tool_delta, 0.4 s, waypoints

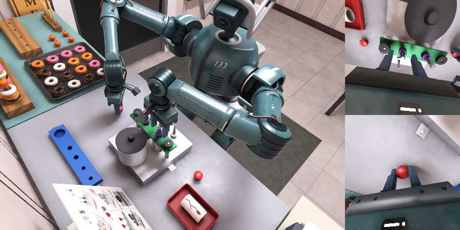R -168 733 637, 0 100 0, -7 0 -100, 30. L 7 613 453, 1 100 0, -66 1 75, 48. Base. Camera 771, 6 76 64, 100 -8 0

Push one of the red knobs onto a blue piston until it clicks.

R528526426500500499470 L493468429499500499501 B500500500
